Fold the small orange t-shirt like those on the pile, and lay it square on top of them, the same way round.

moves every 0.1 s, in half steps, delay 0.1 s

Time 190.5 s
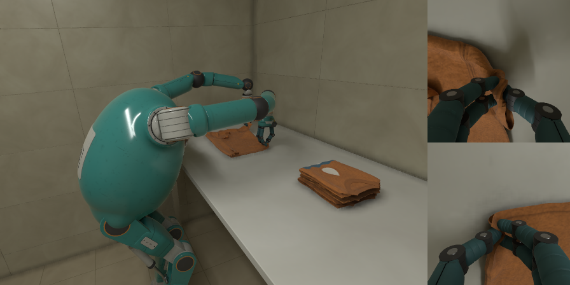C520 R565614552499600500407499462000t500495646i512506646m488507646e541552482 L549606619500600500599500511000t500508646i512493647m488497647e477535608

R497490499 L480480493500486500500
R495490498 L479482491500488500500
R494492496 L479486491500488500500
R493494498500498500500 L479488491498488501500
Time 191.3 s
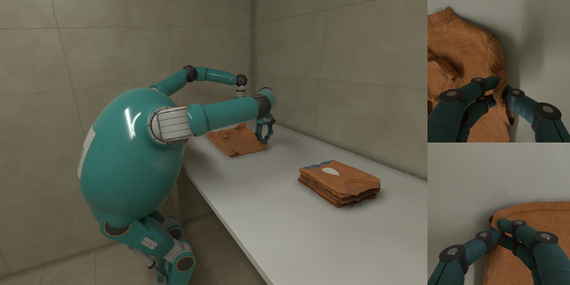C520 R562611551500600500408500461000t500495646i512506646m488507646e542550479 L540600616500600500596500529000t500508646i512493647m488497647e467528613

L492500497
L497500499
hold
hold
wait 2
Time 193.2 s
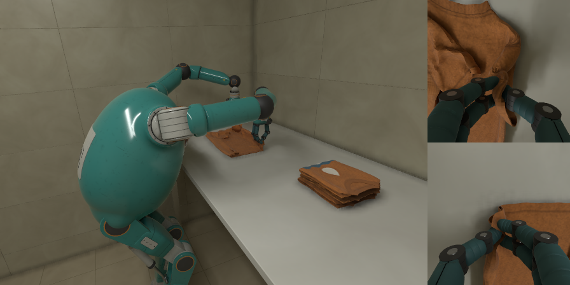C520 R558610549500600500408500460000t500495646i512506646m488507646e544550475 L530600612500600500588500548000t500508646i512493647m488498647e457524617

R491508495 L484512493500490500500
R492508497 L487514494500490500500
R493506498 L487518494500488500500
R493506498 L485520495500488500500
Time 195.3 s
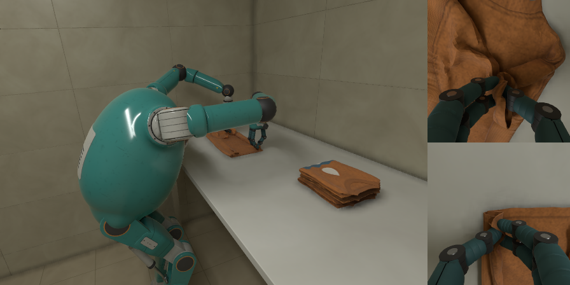C520 R553615546500600500408499460000t500495646i512506646m488507646e545551472 L520612608500600499575500566000t500508646i512493647m488498647e452526620

R492500497 L492502497
R492502497 L492502497
R492502497 L495500498
R495500498 L497500497501500502500
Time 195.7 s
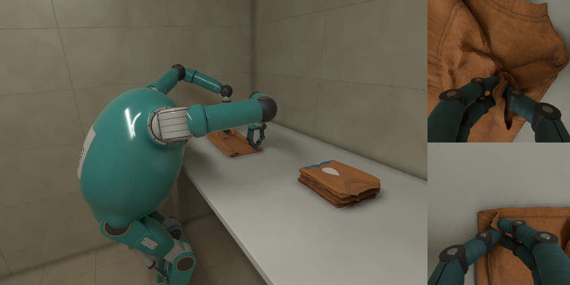C520 R551615545499600500408499460000t500495646i512506646m488507646e546551471 L519612608501600500575499566000t500508646i512493647m488498647e450526621

R497500499 L497500499
hold
hold
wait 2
R497500499501500497500t500521487i500484492m500484492 L497502499t500478487i500517491m500516491
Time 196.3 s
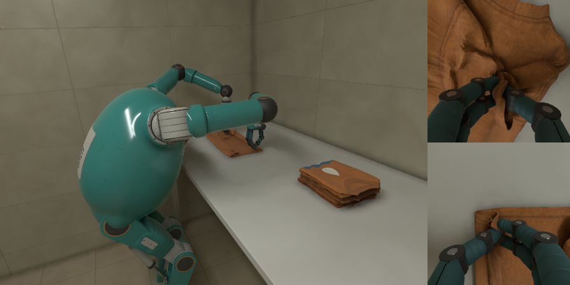C520 R550615545499600500408499460000t500495646i512506646m488507646e546551471 L518612608500600501575500566000t500508646i512493647m488498647e450526621

R495500498t500504495i500498497m500498497 L497502497t500494494i500503496m500500496
R495500498t500485499i500515500m500514500 L494500496t500513499i500486500m500482500
R495500498t500478500i500520500m500520500 L496500495t500520500i500481500m500481500
Rt500476501i500521501m500521501 L497500497t500522501i500480501m500476501
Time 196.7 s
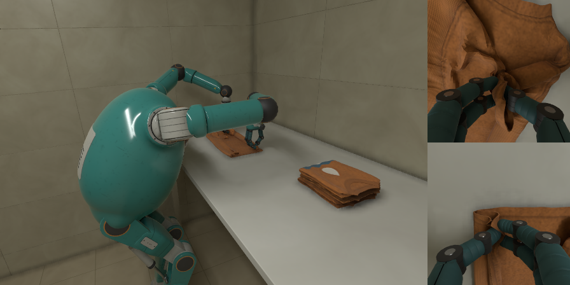C520 R549615545501600500408501460000t500493644i512508645m488508645e546551470 L517613607500600501575500566000t500509644i512491646m488494645e450526621

R497500497t500487501i500512501m500511501 L497500497t500512501i500488501m500486501
R495500498t500496500i500504500 L495500498t500504500i500496500m500493500
R493500498 L494500496t500499500m500499500
R495500498t500501500 L496500495497500499500
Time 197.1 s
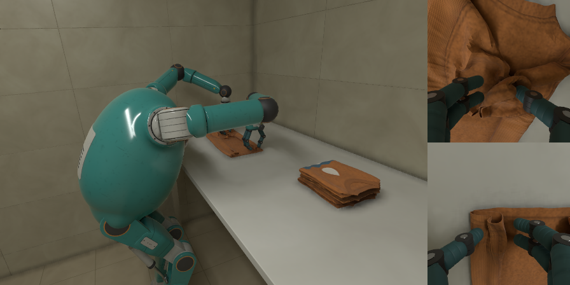C520 R548615544500600500408501460038t500472645i512527647m488527647e546551470 L517613606500600501575500566039t500529645i512473647m488473646e449526621

R495500498 L497502497
R495500498 L495502498
R495500498 L494500496
R495500498 L496500495e499494498
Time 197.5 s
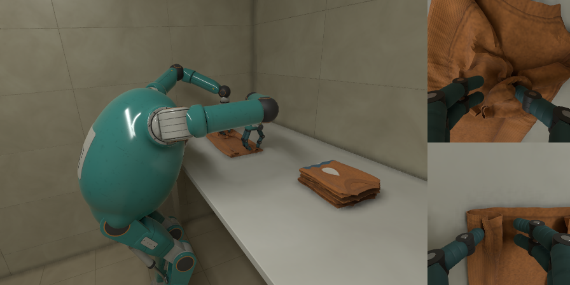C520 R547615544500600500408501460037t500472645i512526646m488527647e547551469 L516613606500600499575500567037t500528645i512473647m488473646e448526621

R495500498 L497500497e503494497
L499500498
hold
L500500500
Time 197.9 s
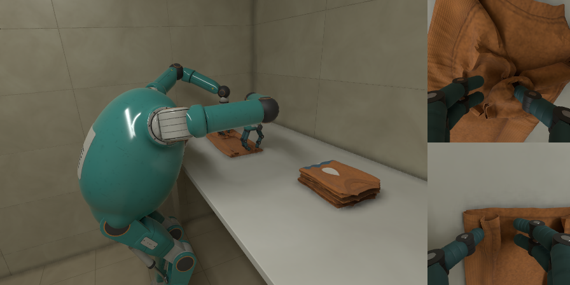C520 R546615543500600500408500460037t500473645i512526646m488527647e547551469 L515613605500600499575500566037t500528645i512473647m488473646e448525621

hold
Lt500505500i500495500m500495500
R497500499 L495500498500502500500t500508500i500492500m500492500
R493500498 L491500493i500493500
R492500497 L490500491
R492500497 L488500492
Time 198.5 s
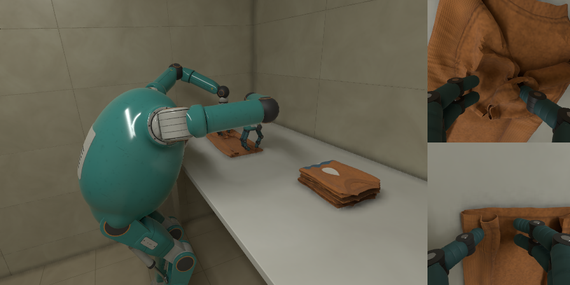C520 R545615543500600500408500460037t500473645i512526646m488527647e547551468 L514613604500600500575500566051t500535645i512467647m488467646e447525621

R490500497 L486500491
R490500497 L485500489501502502500
R490500497500502500500 L487500490
R490500495 L487500490500502500500
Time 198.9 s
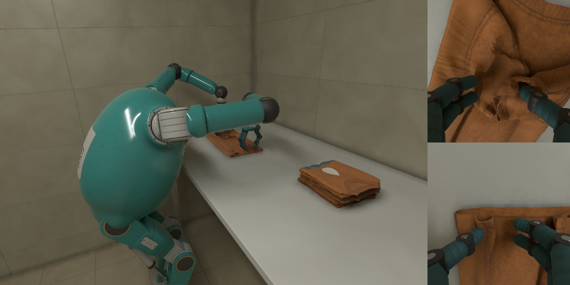C520 R543615542500600500408500460037t500473645i512526646m488527647e547551468 L511613602500600500576500565052t500535645i512466647m488466646e445525622

R490500495 L485500489
R490500495 L485500489
R490500497 L487498488
R490500497 L487498488500502500500
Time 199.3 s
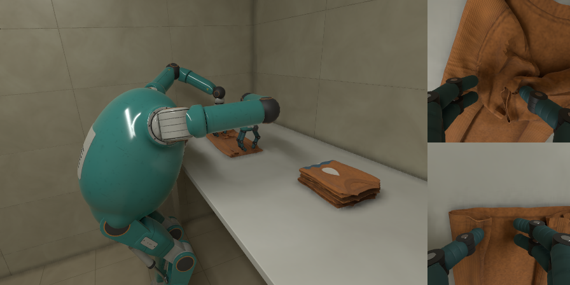C520 R541615541500600500408500461037t500472645i512526646m488527647e547551467 L508613599500600500576500565053t500535645i512466647m488466646e443524622

R490498495 L487500490
R490498495 L486500491
R490500497 L486500491500502500500
R490500497 L487500490
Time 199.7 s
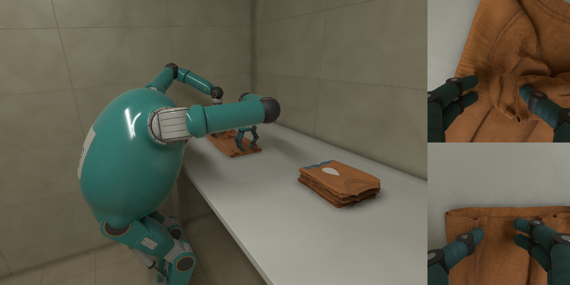C520 R538615541500600500408500461037t500472645i512526646m488527647e548551466 L505613597500600500577500564053t500535645i512466647m488466646e441524623

R492500497 L490500491
R493500498 L491500493
L494500496
hold
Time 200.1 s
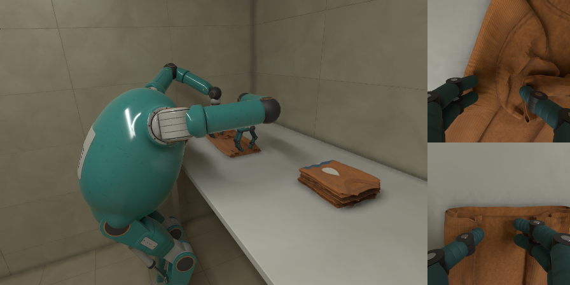C520 R537615540500600500408500461037t500472645i512526646m488527647e548551466 L502613595500600500577500563053t500535645i512466647m488466646e439524623

hold
R499492498t500495500i500505500m500504499 L497492499501502502500t500504500i500495500m500496500
R497484497t500487500i500513500m500513499 L495482498t500513500i500487500m500487500
R496478495t500479500i500521500m500520500e500480496 L496474500500502500500t500521500i500479500m500479500
R495476493t500475500i500526500m500526500 L496472501498504501500t500525500i500476500m500474500
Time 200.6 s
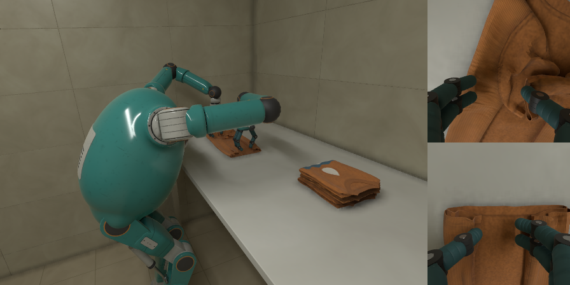C520 R536613540500600500408500461046t500468645i512531646m488531646e548550466 L502611595500600500578500563061t500540645i512461647m488462646e439524623

R498472494t500474500i500525500m500527500 L496472501498506501500t500519500i500480500m500478500
R498470494498498501500t500479500i500522500m500520500 L497470503500506500500t500512500i500486499
R500468494m500513500 L498468505500506500500t500508500e486486497
R502466495t500493500 L497468510500508500500t500505500
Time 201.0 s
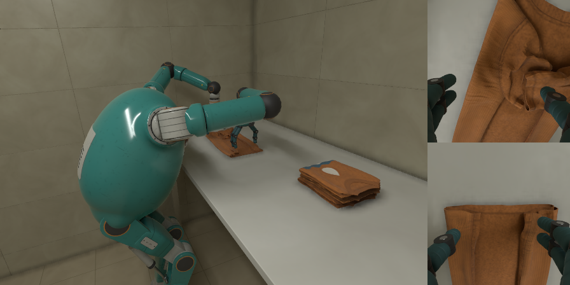C520 R536607538500600500408500460106t500438646i512560647m488561647e548546465 L501604596500600500580500560112t500565646i512436647m488435647e435522623

R504466494 L499468513500508500500
R505466491t500499500 L500468515500508500500t500500499i500499500
R506466489 L501468519500508500500t500499500
R508464488 L502466521500510500500
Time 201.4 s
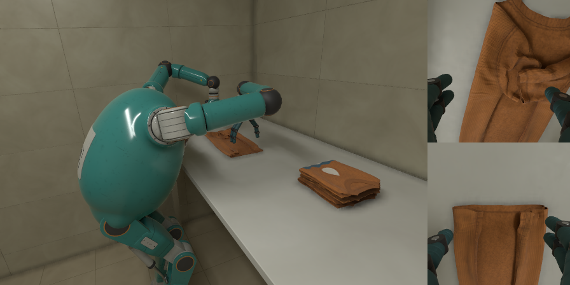C520 R536600537500600500408500460119t500431646i512567647m488567647e548542463 L500597598500600500584500555119t500569646i512433646m488433647e432521623

R508466488 L503468525500510500500
R509468486 L503470529500508500500
R509468484 L503472531500508500500
R509468486e500478483 L505474530500508500500
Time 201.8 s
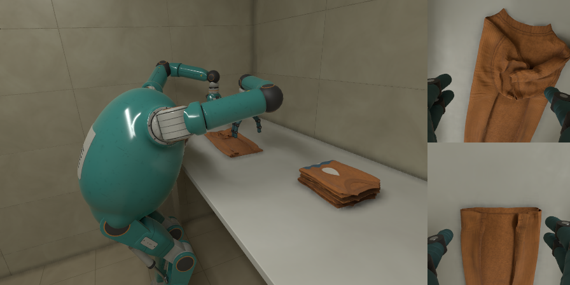C520 R538592534500600499408500460119t500431646i512567647m488567647e548539461 L501590604500600500587500549119t500568646i512432646m488433647e429521623

R511470485 L508476531500508500500
R511474483500500500500 L506478532500508500500
R509474486 L506480532501506502500
R508478486 L507482529502506499500
